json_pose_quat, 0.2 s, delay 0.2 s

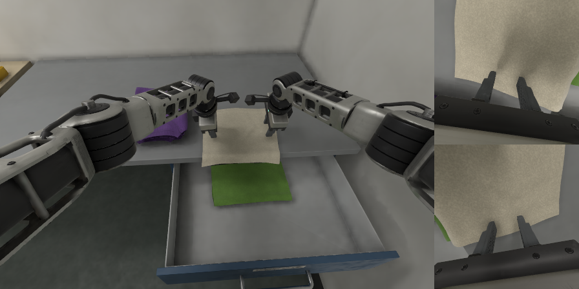R 638 -176 830, 28 1 -96, 96 5 28, 40. L 631 14 831, 29 -14 -95, -96 -5 -28, 40. Base. Head 0 49. Camera 118 0 1333, 66 0 -75, 0 -100 0
{"right": {"position": [0.638, -0.176, 0.830], "rotation": [0.096, 0.683, 0.717, 0.102], "gripper": 0.040}, "left": {"position": [0.631, 0.014, 0.831], "rotation": [0.050, -0.706, 0.689, -0.154], "gripper": 0.040}, "base": [0.000, 0.000, 0.000], "head": [0.001, 0.850]}

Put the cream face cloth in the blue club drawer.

{"right": {"position": [0.639, -0.176, 0.827]}, "left": {"position": [0.631, 0.015, 0.829], "rotation": [0.052, -0.710, 0.687, -0.148]}, "head": [-0.001, 0.849]}
